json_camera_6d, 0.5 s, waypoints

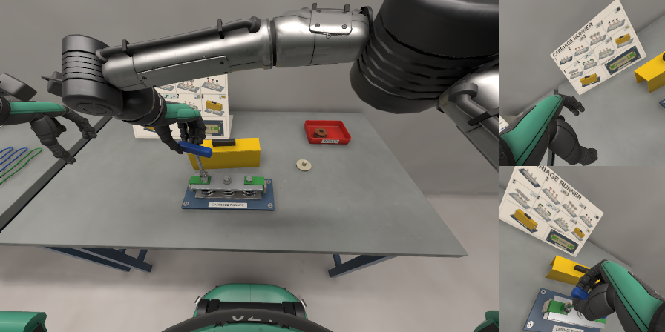R -160 -52 403, 0 64 76, 26 -74 62, 14, tips 16 32 124, 21 61 126, 4 61 125, -13 60 122, -28 58 109. L -408 -50 399, 1 65 76, 14 75 -64, 72, tips 15 -3 124, 24 -90 125, 6 -90 125, -10 -40 66, -22 -39 59. Base. Camera 1287, 0 -65 -76
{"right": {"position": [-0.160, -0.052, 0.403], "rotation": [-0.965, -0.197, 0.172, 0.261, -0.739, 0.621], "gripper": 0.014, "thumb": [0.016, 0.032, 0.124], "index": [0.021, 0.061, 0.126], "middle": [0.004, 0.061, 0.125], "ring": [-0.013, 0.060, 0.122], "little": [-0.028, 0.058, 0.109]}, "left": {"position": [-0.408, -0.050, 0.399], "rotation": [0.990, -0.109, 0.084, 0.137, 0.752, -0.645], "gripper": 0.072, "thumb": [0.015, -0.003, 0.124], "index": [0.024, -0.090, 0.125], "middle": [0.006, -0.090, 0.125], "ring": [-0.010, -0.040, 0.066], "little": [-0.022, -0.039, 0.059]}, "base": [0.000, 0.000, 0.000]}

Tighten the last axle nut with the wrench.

{"right": {"position": [-0.158, -0.061, 0.400], "rotation": [-0.949, -0.237, 0.207, 0.315, -0.727, 0.610], "gripper": 0.000, "thumb": [0.019, 0.060, 0.113], "index": [0.020, 0.044, 0.119], "middle": [0.005, 0.054, 0.122], "ring": [-0.012, 0.057, 0.121], "little": [-0.027, 0.058, 0.109]}, "left": {"position": [-0.408, -0.050, 0.399], "rotation": [0.990, -0.109, 0.084, 0.137, 0.752, -0.645], "gripper": 0.072, "thumb": [0.015, -0.003, 0.124], "index": [0.024, -0.090, 0.125], "middle": [0.006, -0.090, 0.125], "ring": [-0.010, -0.040, 0.066], "little": [-0.021, -0.039, 0.059]}, "base": [0.000, 0.000, 0.000]}
